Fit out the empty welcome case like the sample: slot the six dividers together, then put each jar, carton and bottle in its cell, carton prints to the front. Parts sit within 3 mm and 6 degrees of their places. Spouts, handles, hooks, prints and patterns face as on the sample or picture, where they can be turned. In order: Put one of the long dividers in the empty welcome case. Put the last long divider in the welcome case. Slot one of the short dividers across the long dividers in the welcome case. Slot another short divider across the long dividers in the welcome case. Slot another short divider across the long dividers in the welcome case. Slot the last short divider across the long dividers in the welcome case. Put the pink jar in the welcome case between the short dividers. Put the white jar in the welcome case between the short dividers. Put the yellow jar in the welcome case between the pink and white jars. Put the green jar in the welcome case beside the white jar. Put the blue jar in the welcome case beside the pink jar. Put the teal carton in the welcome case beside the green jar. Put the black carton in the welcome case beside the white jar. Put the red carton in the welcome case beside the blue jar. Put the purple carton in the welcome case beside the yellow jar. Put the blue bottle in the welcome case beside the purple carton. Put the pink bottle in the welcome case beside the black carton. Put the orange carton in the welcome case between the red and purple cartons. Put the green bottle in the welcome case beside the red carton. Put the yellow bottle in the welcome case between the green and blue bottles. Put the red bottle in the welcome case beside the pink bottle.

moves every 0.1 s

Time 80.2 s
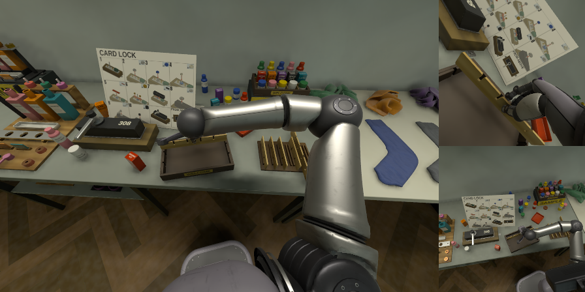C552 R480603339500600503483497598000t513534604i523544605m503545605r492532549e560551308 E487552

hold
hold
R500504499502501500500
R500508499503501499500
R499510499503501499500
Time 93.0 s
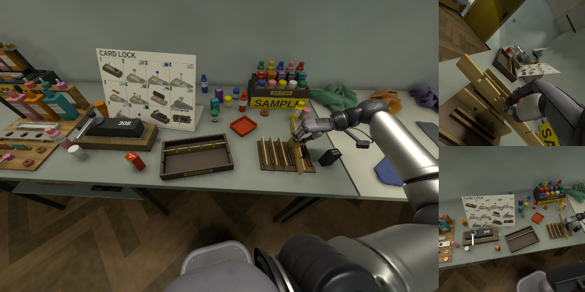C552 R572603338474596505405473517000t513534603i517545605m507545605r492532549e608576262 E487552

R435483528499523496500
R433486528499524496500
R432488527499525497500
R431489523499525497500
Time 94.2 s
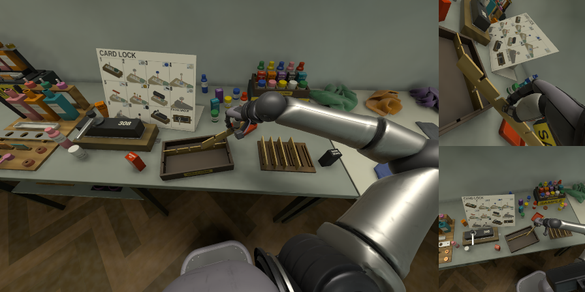C552 R512596345494599511445488582000t513534603i517545605m507545605r492532549e596558285 E487552

R437499465497526499500
R437501462497526500500e439463537
R438504461497525500500e430465535
R444510464497523500500e429473531
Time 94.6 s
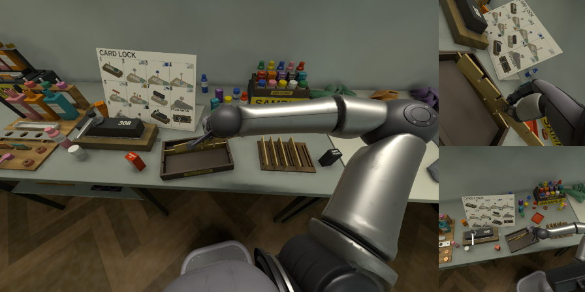C552 R492596334498600509469491595000t513534603i517545605m507545605r492532549e579545297 E487552

R452515469497519500500e434481525
R468517479498513500500
R482516488
hold
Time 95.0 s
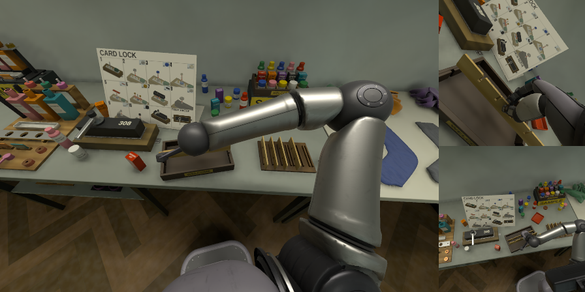C552 R483601327499600507482493598000t513534603i517545605m507545605r492532549e562541303 E487552

hold
R499502499
hold
hold
hold
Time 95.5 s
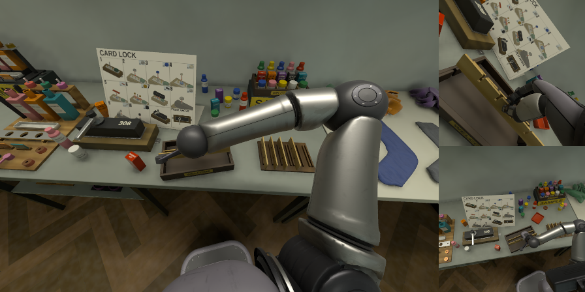C552 R482603327499600506483494598000t513534603i517545605m507545605r492532549e561541304 E487552

R500504499503500500500
R500508498506499500500
R499510498507499501500
R499509498507498501500
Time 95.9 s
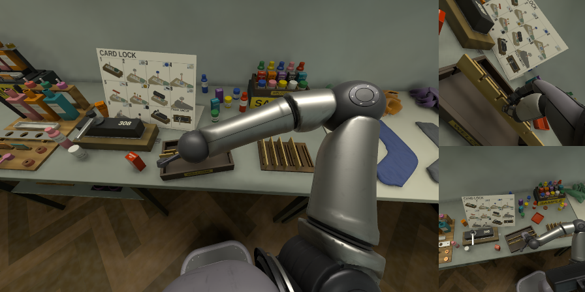C552 R482604327499599511482489598000t513534603i517545605m507545605r492532549e560542304 E487552

hold
hold
hold
hold
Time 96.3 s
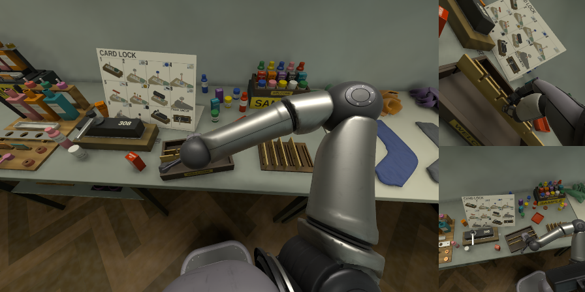C552 R482606327498599515481485597000t513534603i517545605m507545605r492532549e560542305 E487552

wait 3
R500500499
hold
R500501499
R500503500
R500504500
R500505499
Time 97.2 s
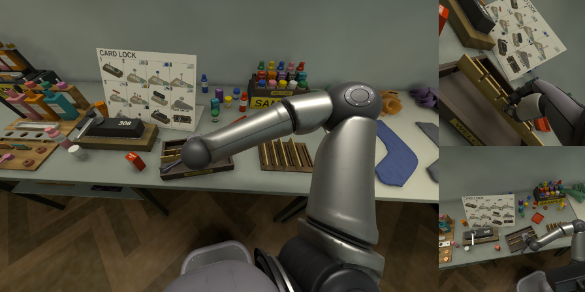C552 R483607327498599515481485597000t513534603i517545605m507545605r492532549e560542305 E487552

R499504499
R499502499
hold
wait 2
R499501500
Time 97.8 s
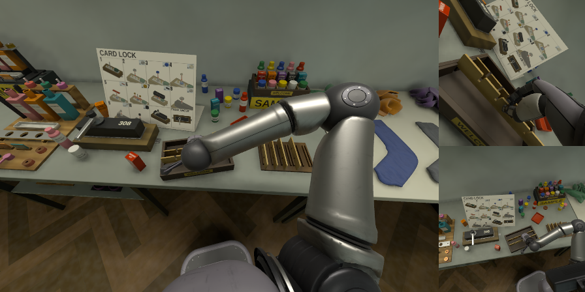C552 R482608327498599515481485597000t513534603i517545605m507545605r492532549e559543305 E487552

R499504500
R499506499
R499506499
R500506499
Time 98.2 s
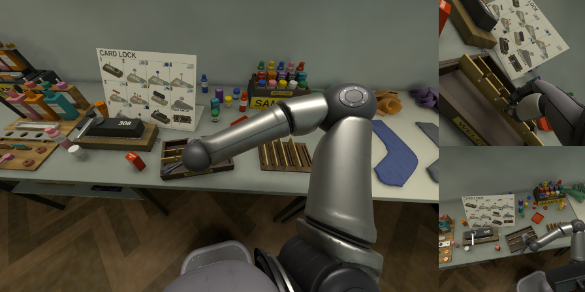C552 R482609327498599515481485597000t513534603i517545605m507545605r492532549e559543306 E487552

R500506499
R500507499
R499507499
R499507499
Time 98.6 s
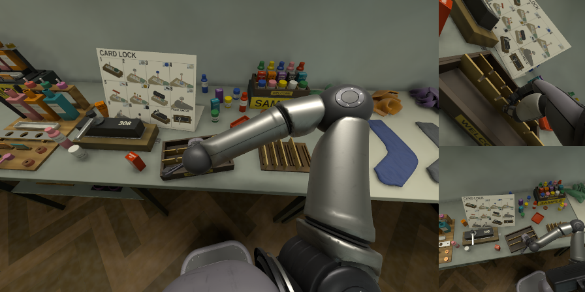C552 R483612327498599515481485597000t513534603i517545605m507545605r492532549e558544306 E487552

R499507500
R499506500
R499506500
R499504499
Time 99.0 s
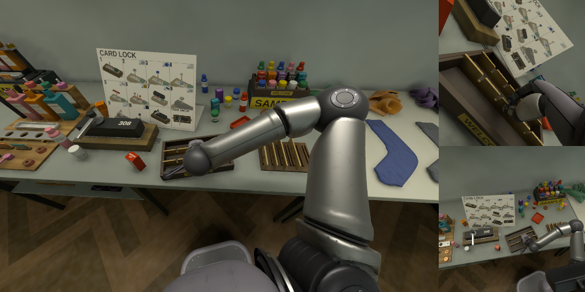C552 R482614327498599515481485597000t513534603i517545605m507545605r492532549e558545307 E487552

hold
hold
hold
Rt501513495i500493498m498493497
Rt501500500i500499500m500499500
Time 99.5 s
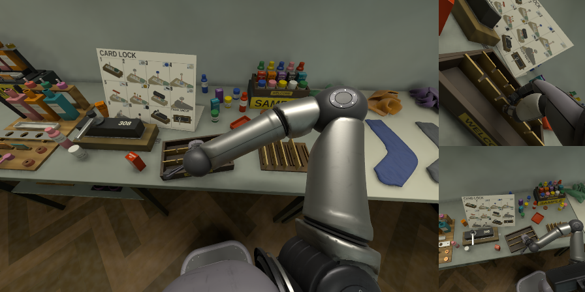C552 R482614327498599515481485597000t513534604i517545605m507545605r492532549e558545307 E487552

Rt500498500i500501500m500501500
Rt500498500i500503500m501503500
Rt500497499i500504499m501504499
Rt500494500i500506500m500507500r500500502
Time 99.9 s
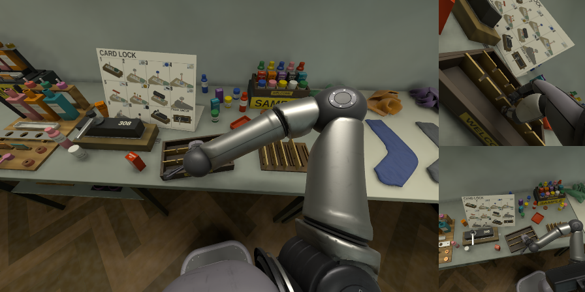C552 R482614327498599515481485597005t513530603i518548605m508549605r492532549e558545307 E487552

Ri501505500r500501504
Ri501504501m499503500
R500495500t500498501i501502500m499501500r500501504
R500486500r500501503e504495496
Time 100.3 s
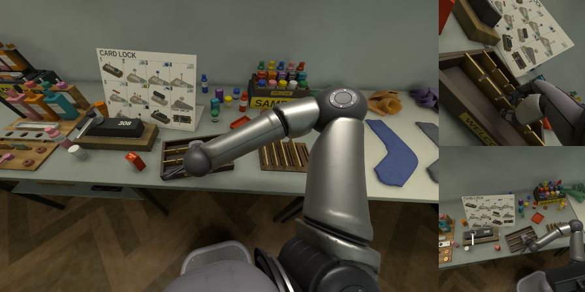C552 R482614327498599515481485597015t513525604i519553605m507553605r492533554e558545307 E487552

R504473503500498500500i501501500m499500500e516492491
R513461509500495500500m499500500e532491484
R526458518499489500500e552497476
R541463528498483499500e567509470
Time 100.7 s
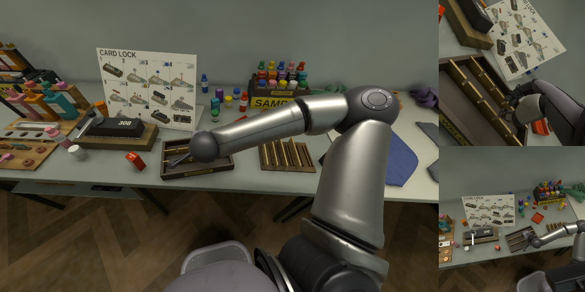C552 R486604329498599514477486596016t513525605i520553605m506554605r492534555e566543303 E487552

R552473535498478499500
R558483539497475499500
R560491539498474499500
R561495537498474499500
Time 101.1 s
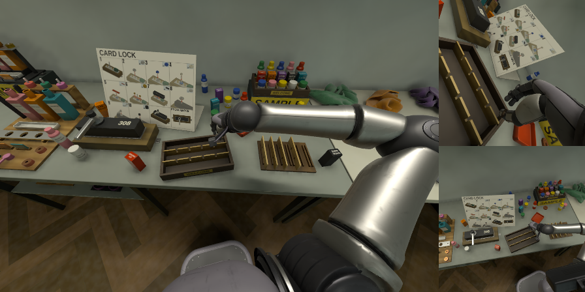C552 R505598342495599509451490586016t513525605i520553605m506554605r492534555e587550292 E487552

R562498532498474499500
R563499526498473498500
R563500518499473498500
R563500510499473498500
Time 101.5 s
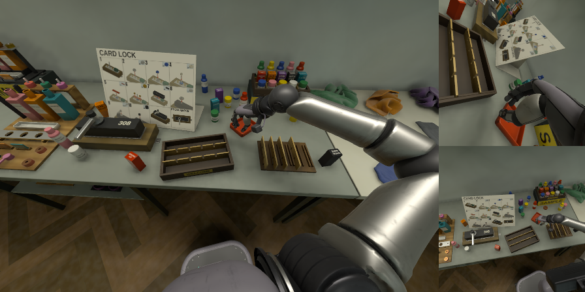C552 R522597349495600505431493572016t513525605i520553605m506554605r492534555e598559283 E487552

R563500500499473498500
R564500492499473498500
R565500484499472497500
R565500477499472497500
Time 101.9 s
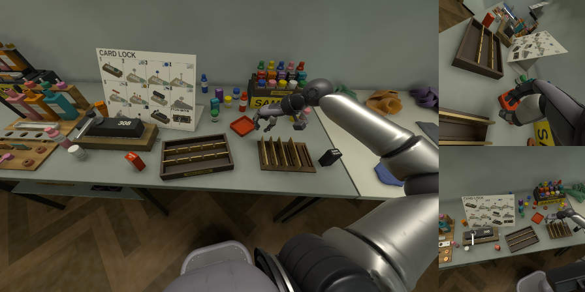C552 R545598348496600502412495547016t513525605i520553605m506554605r492534555e603565275 E487552

R565501472499473497500
R565503468499473497500
R563507468499474497500
R558512470499476497500
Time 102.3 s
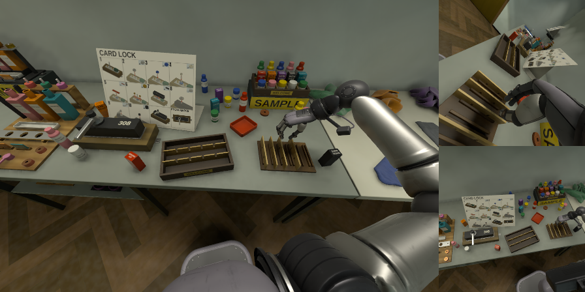C552 R563599340498600501403498524016t513525605i520553605m506554605r492534555e607571267 E487552

R545516476499481497500
R528517485
R513514492
hold
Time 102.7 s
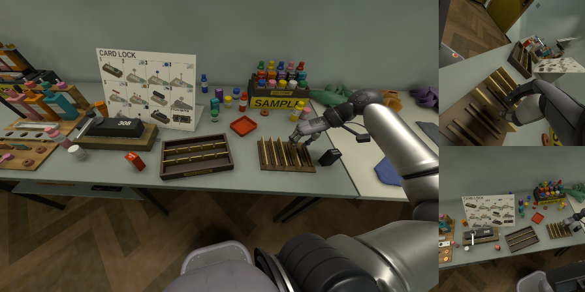C552 R575604334500600500400500508016t513525605i520553605m506554605r492534555e608575263 E487552

R501504499500499499500
hold
hold
hold
hold
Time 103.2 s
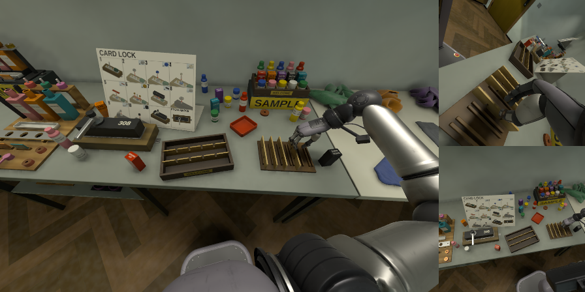C552 R575605333500600500400500507016t513525605i520553605m506554605r492534555e608575263 E487552

R499507501
R499514503
R499520503
R499521502500499500500
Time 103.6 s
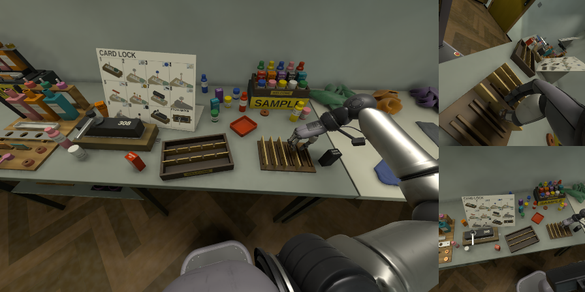C552 R575608334500600500400500507016t513525605i520553605m506554605r492534555e608575263 E487552

R499519501
R499515500
R499510500
hold
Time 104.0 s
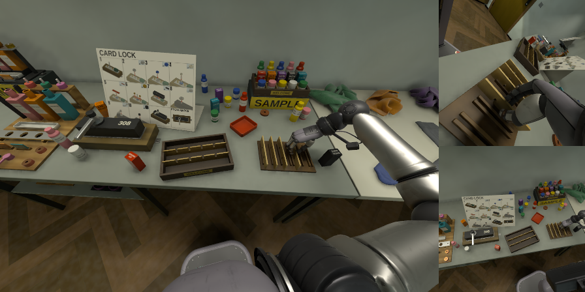C552 R575614334500600500400500506016t513525605i520553605m506554605r492534555e608576263 E487552

hold
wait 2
Rt500506500i500495500m500495500
hold
Rt500506500i500495500m500495500
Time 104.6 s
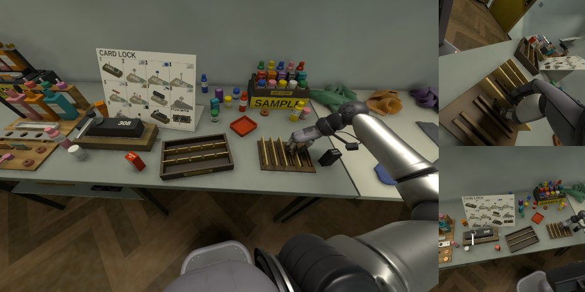C552 R575614334500600500400500506008t513529605i520550605m506550605r492534555e608576263 E487552

Rt500505500i500495500m500495500
Rt500505500i500495500m500495500
Rt500505500i500495500m500495500
Rt500506498i499497499m499498499
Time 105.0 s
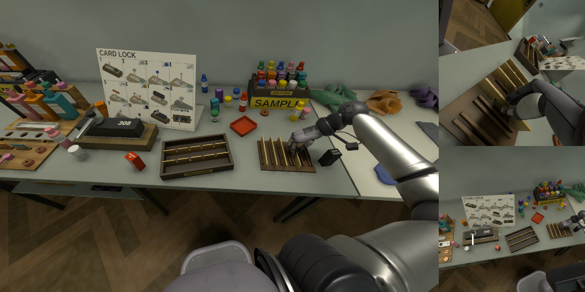C552 R575614334500600500400500506001t513532606i520546606m506546606r492534555e608576263 E487552

Rt502518492i498493496m499493495r500500498
Rt503527486i497488494m499489493
Rt504528484i497486493m499487492r500500497
Rt503527485i497485493
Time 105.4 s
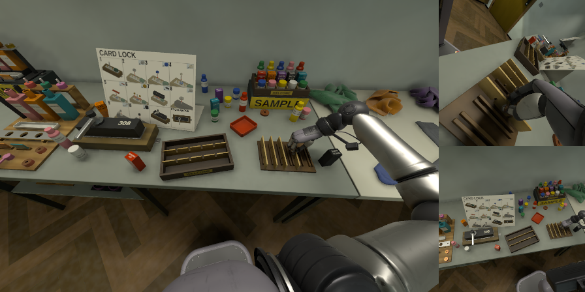C552 R575614334500600500400500506000t513535604i519546605m506545605r492534553e608576263 E487552

Rr500500498
Rt503526486m499487493r500500498
Rr500498497
Rr500498498
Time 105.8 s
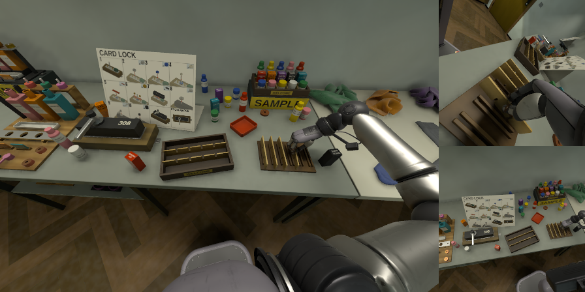C552 R575614334500600500400500506000t512535604i518546605m503545605r492533550e608576263 E487552

hold
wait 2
Rm502487492
hold
hold
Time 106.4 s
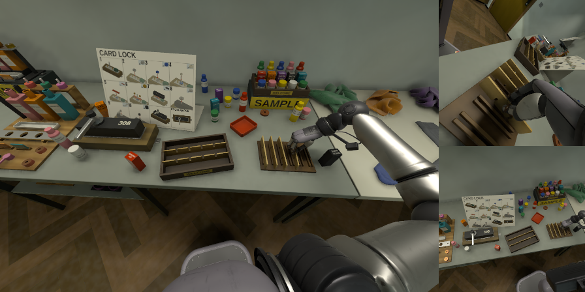C552 R575614334500600500400500506000t513535604i518546605m505545605r492532549e608576263 E487552

hold
hold
R499491499
R499483499
R497472499
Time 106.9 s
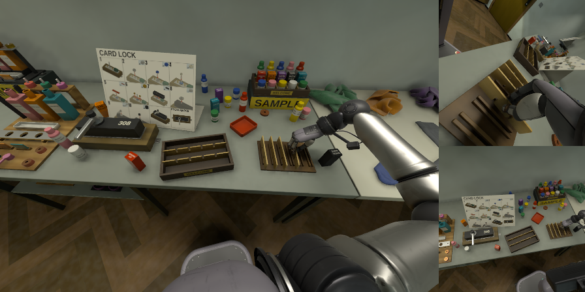C552 R575612334500600500400500506000t513535604i518546605m506545605r492532549e608576263 E487552

R492466499
R476463499500499500500
R459463498500498500500
R443470497500496500500
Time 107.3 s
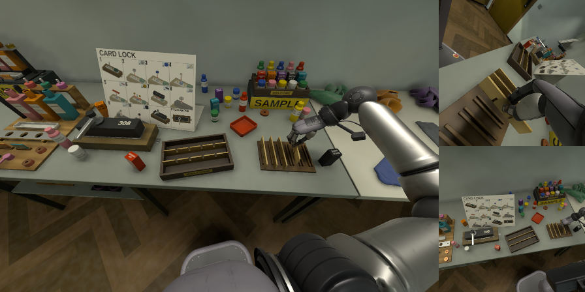C552 R570602334500600500400500505000t513535604i518546605m506545605r492532549e607573265 E487552

R433478496500496500500
R428486496500495500500
R426492496500496500500
R425496496500495500500e484480530
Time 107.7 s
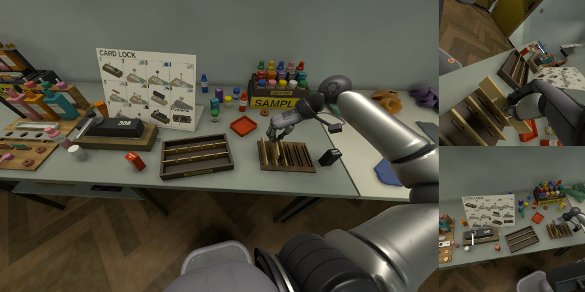C552 R549596333501600500400501501000t513535604i518546605m506545605r492532549e605567272 E487552

R425499496500496500500
R424500495500495501500
R424501495500495501500
R424501495500495501500
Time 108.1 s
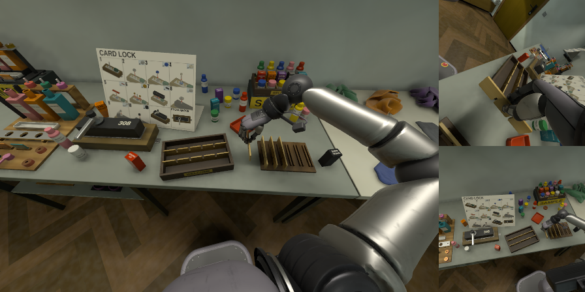C552 R525596332501600500400501496000t513535604i518546605m506545605r492532549e598560283 E487552

R425501496500496501500
R425501496500496501500
R425501496500496500500e453481537
R425501496500495500500
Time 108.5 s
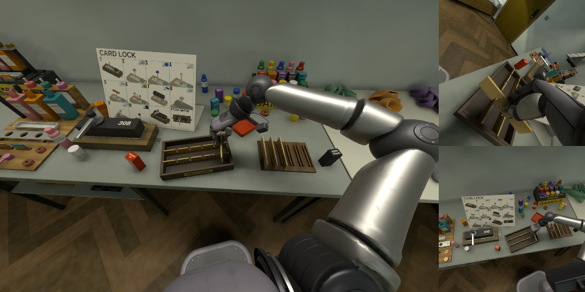C552 R502596331501600500400501491000t513535604i518546605m506545605r492532549e586552294 E487552

R425503496500495500500
R425504496500495501500
R426506495500496501500
R432511495500496501500
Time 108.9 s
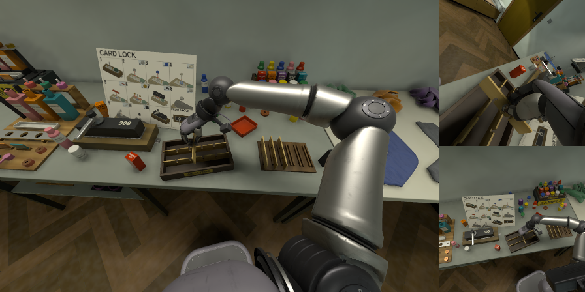C552 R479598330501600499401501486000t513535604i518546605m506545605r492532549e568548305 E487552

R442515496501497501500e451504518
R460517497
R478515498
R491510498
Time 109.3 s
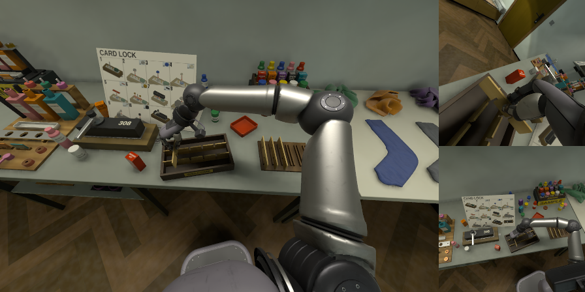C552 R464602330500600500401500483000t513535604i518546605m506545605r492532549e555549309 E487552

hold
R499502499
hold
hold
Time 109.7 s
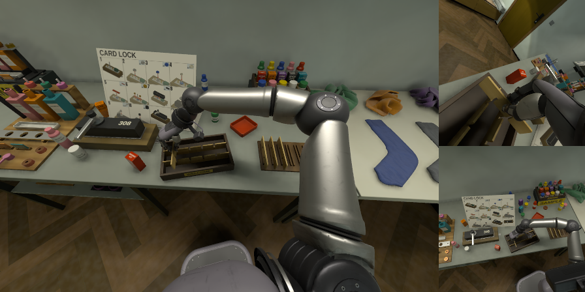C552 R464604329500600500401500483000t513535604i518546605m506545605r492532549e555550310 E487552

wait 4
R500500499
hold
hold
R500500499500499501500
R501501499499497502500
R501502499498496504500
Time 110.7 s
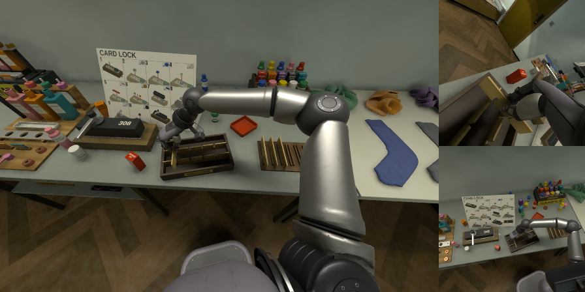C552 R464604329499600500402499482000t513535604i518546605m506545605r492532549e555551310 E487552

R501503500498495505500
R501504500498495505500
R501505500498496504500
R501505500498497503500
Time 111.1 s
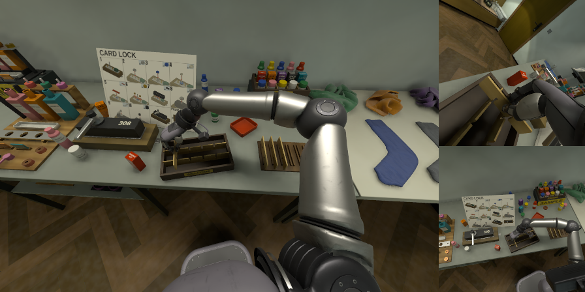C552 R464606330494600497403494477000t513535604i518546605m506545605r492532549e557554310 E487552

R500506499
R499506499
R499507499
R499507499
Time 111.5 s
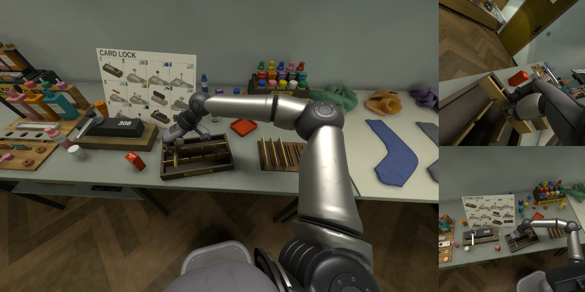C552 R464608330492600496403492476000t513535604i518546605m506545605r492532549e557556311 E487552

R499507499
hold
R500503499
hold
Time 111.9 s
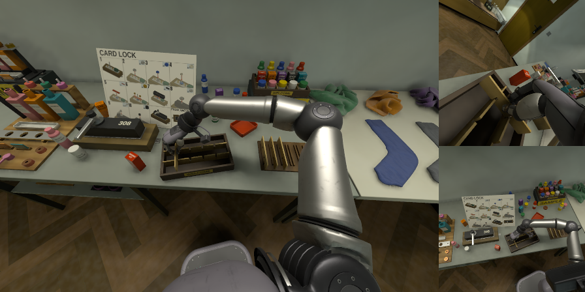C552 R464609330492600496403492476000t513535604i518546605m506545605r492532549e557557311 E487552

R500501499
hold
hold
R500501499502500500500
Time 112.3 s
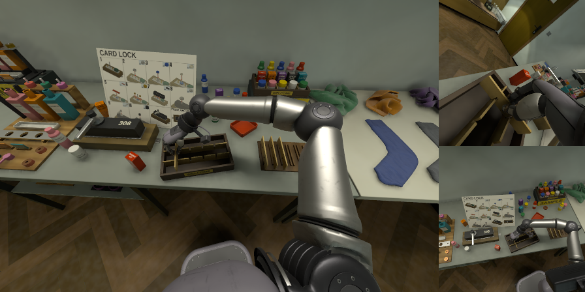C552 R464609330492600496403492476000t513535604i518546605m506545605r492532549e557557311 E487552

R500502498504499500500
R500504498505498500500
R500506499
R500507500
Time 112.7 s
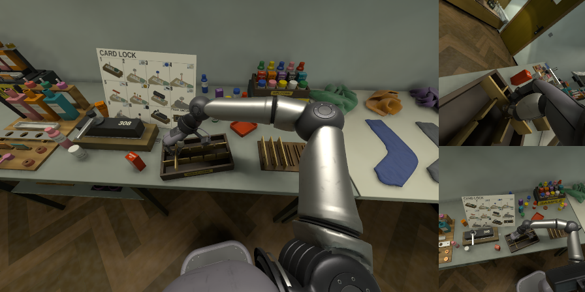C552 R464610330492600500404492474000t513535604i518546605m506545604r492532549e557557311 E487552

R500508500
R500508500
R500508499
R499507499
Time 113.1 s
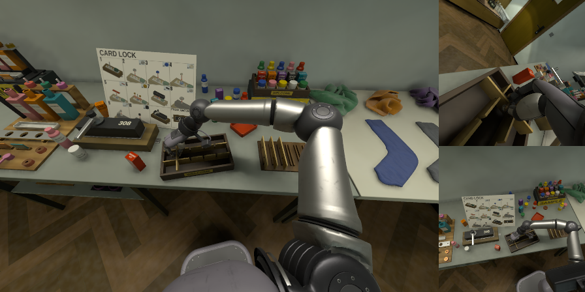C552 R464613329492600500404493474000t513535604i518546605m506545604r492532549e557557311 E487552

R499507499
R499507499
R500507499
R500506499
